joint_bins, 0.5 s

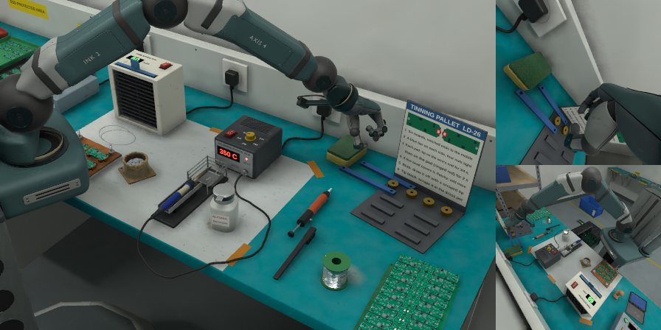R joints 21 51 75 9 -39, 740 -270 118, 8 -44 -90, 99 17 0, 13, tips 17 27 106, 18 66 107, 7 43 75. Torso joints 574. Base. Camera -108 -1103 917, 42 68 -60, 85 -52 0

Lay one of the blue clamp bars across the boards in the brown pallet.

126 153 99 132 129 34 128 128 128 128 128 128 128 128 128 128 128 128 128
